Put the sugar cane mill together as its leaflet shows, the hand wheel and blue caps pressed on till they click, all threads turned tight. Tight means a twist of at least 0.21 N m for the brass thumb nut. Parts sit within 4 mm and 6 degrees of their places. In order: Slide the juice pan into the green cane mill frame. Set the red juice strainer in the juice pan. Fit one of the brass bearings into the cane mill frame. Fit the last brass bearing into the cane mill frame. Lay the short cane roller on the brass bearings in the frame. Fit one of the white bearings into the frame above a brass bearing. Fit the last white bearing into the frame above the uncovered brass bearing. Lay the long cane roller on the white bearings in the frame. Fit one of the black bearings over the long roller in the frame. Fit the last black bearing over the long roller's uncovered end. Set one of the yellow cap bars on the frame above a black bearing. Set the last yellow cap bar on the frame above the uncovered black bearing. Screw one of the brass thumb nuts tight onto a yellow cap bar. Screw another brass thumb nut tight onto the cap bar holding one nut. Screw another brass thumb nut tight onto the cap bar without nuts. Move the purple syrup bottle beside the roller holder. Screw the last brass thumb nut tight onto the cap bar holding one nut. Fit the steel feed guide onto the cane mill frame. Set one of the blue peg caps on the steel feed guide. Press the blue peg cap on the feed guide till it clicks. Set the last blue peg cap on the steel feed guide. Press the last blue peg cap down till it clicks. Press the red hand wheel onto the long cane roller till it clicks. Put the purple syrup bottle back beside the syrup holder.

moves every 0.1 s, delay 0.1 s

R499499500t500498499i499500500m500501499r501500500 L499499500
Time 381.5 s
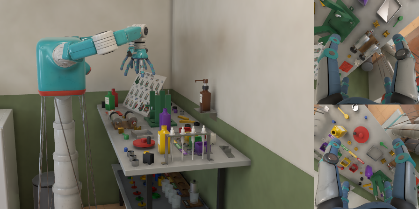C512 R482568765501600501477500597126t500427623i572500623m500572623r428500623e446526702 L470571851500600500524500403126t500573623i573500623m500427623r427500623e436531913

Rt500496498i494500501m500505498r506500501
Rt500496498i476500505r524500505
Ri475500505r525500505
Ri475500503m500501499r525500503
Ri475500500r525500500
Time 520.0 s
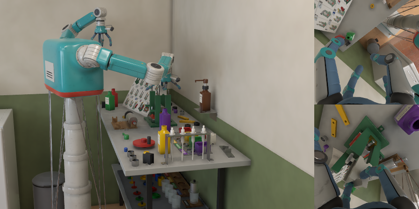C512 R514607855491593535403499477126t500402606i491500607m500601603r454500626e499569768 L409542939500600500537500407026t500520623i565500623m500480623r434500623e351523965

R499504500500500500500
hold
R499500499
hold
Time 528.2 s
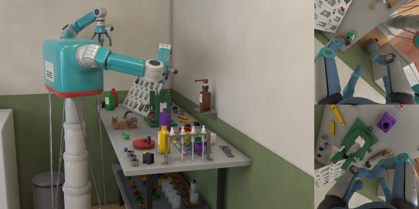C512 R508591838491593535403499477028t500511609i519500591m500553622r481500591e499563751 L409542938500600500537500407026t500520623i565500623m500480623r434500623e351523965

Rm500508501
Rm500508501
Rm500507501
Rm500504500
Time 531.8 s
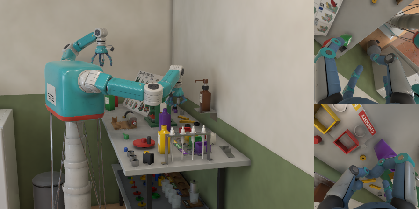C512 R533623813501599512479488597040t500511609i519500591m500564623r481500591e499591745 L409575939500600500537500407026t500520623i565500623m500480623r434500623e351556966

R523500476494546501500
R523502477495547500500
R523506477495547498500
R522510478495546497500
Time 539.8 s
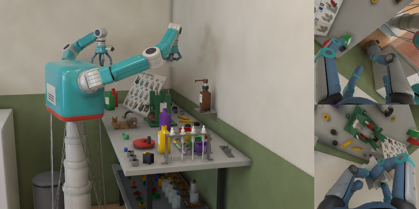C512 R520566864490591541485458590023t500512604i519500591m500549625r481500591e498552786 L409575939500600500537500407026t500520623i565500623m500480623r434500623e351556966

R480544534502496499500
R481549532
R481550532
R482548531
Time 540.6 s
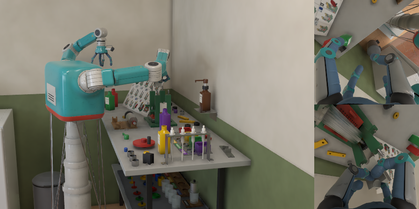C512 R505603891489590542479456587023t500512604i519500591m500549625r481500591e498572799 L409575939500600500537500407026t500520623i565500623m500480623r434500623e351556966

hold
hold
hold
R501499500501500500500
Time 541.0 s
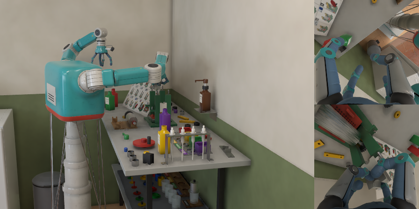C512 R505605892489590542479456587023t500512604i519500591m500549625r481500591e498572799 L409575939500600500537500407026t500520623i565500623m500480623r434500623e351556966

R501501500501501500500
R501504499501501500500
R500506499
R500507499
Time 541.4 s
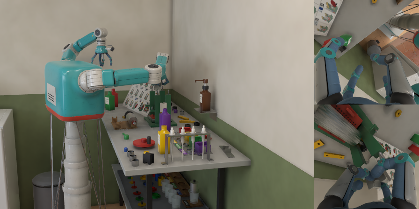C512 R506608892489589544480455587023t500512604i519500591m500549625r481500591e498574798 L409575939500600500537500407026t500520623i565500623m500480623r434500623e351556966

R499506500
hold
R499499499
hold
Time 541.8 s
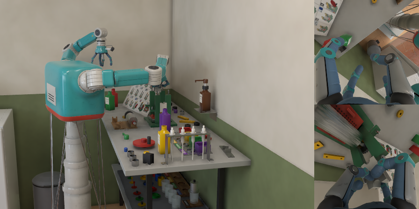C512 R506609892489589543480455587023t500512604i519500591m500549625r481500591e498575798 L409575939500600500537500407026t500520623i565500623m500480623r434500623e351556966

hold
R499501500498500499500
R499504500497500499500
R499507500496500498500
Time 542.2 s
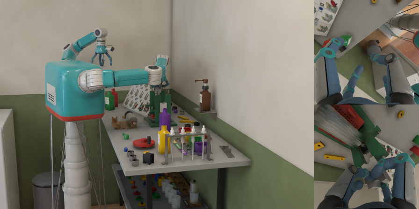C512 R506610892490590541479457588023t500512604i519500591m500549625r481500591e498575799 L409575939500600500537500407026t500520623i565500623m500480623r434500623e351556966

R500512499495500498500
R500520499496500499500
R499527499
R499530499
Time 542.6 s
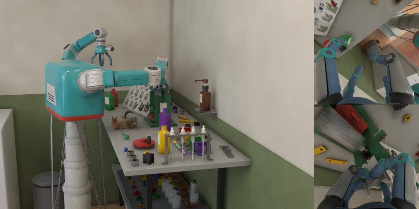C512 R506621891491593537479462590023t500512604i519500591m500549625r481500591e497578801 L409575939500600500537500407026t500520623i565500623m500480623r434500623e351556966

R499530499
R499527500
R499521500
R499513499
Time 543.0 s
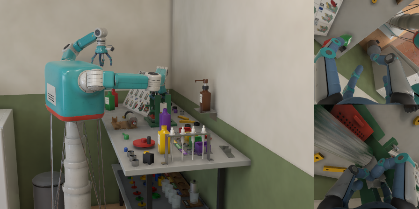C512 R506631892491593537479462590023t500512604i519500591m500549625r481500591e497585801 L409575939500600500537500407026t500520623i565500623m500480623r434500623e351556966

R499506499
R499502500
hold
hold
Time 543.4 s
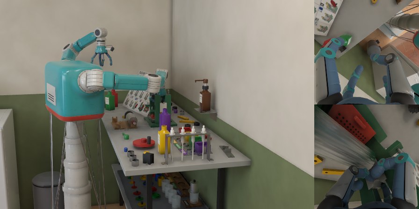C512 R506633891491593537479462590023t500513603i519500591m500549625r481500591e496586800 L409575939500600500537500407026t500520623i565500623m500480623r434500623e351556966

Rt500500499
Rm500507500
Rt500499500m500509499
Rt500500502m500509499
Rt500500503m500509499
Rt500500501
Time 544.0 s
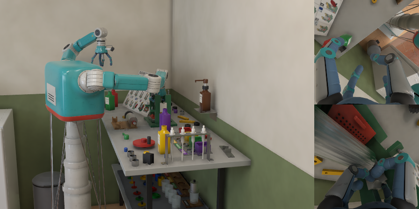C512 R506633892491593537479462590031t500512604i519500591m500557625r481500591e496587801 L409575939500600500537500407026t500520623i565500623m500480623r434500623e351556966

Rt500501499
Rt500500498m500501500
hold
Rt500500498
R499499499t500500502m500500499
hold
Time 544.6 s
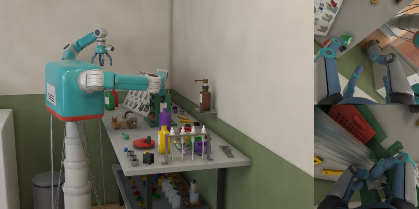C512 R506633892491593537479462590035t500512602i519500591m500561625r481500591e496586801 L409575939500600500537500407026t500520623i565500623m500480623r434500623e351556966

Rt500500501
hold
R500498500t500499504
R500495498e502493499
R500489497t500498505e502492497
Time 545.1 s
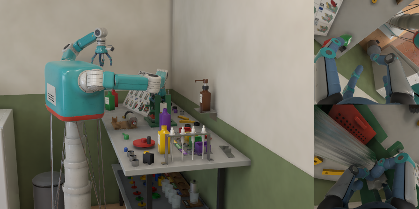C512 R506632891492593537479462590036t500511608i519500591m500561624r481500591e497585800 L409575939500600500537500407026t500520623i565500623m500480623r434500623e351556966

R500473497t500499502e502487497
R500457498e502477500
R499448499
R499447500
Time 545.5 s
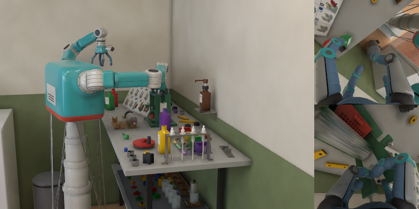C512 R506614891492593537479462590037t500511609i519500591m500561624r481500591e497577800 L409575939500600500537500407026t500520623i565500623m500480623r434500623e352557966

R500453500
R500464499
R499479500
hold
